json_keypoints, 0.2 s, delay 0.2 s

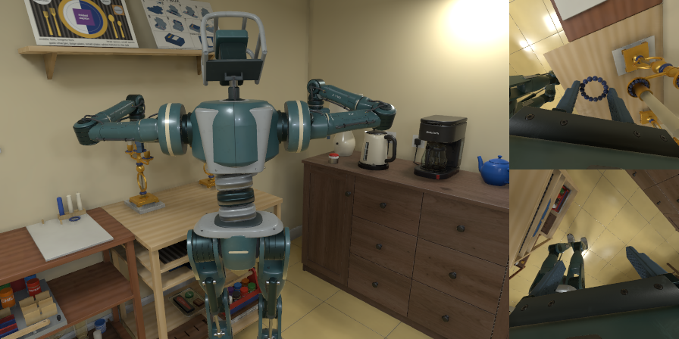R 299 -334 410, 0 0 -100, 0 -100 0, 110. L 396 433 355, 0 0 -100, 99 10 0, 50. Base. Camera -1134 -12 696, 96 -4 -28, -5 -100 -2
{"right": {"points": [298.8, -334.3, 529.8, 299.0, -269.0, 410.0, 299.1, -399.0, 409.6]}, "left": {"points": [395.3, 432.9, 475.5, 430.4, 436.2, 355.6, 360.9, 429.0, 355.4]}, "base": [0.0, 0.0, 0.000]}

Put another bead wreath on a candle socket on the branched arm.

{"right": {"points": [299.5, -335.5, 529.2, 299.5, -270.1, 409.4, 299.6, -400.1, 408.9]}, "left": {"points": [395.8, 431.9, 475.7, 425.8, 434.9, 355.8, 366.2, 428.7, 355.7]}, "base": [79.5, -63.9, -0.101]}
